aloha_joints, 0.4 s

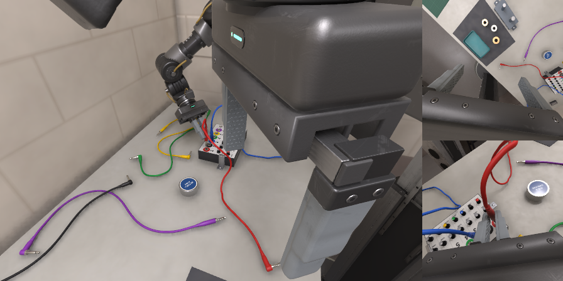R joints 70 55 -113 60 -69 54 -25, 386 -444 907, -32 68 -66, 90 43 -1, 12. L joints 143 2 -136 114 -32 34 -163, 450 83 1229, 0 0 -100, 0 -100 0, 110. Torso joints 871. Base. Camera 513 190 1358, -19 -78 -59, -97 24 -2
[2.500, 0.042, -2.376, 1.993, -0.561, 0.599, -2.840, 1.00, 1.221, 0.959, -1.969, 1.055, -1.199, 0.941, -0.434, 0.11, 0.871, 0.000, 0.000, 0.000]

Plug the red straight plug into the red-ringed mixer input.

[2.501, 0.042, -2.375, 1.993, -0.561, 0.598, -2.839, 1.00, 1.189, 0.918, -1.995, 0.989, -1.176, 0.976, -0.455, 0.00, 0.871, 0.000, 0.000, 0.000]
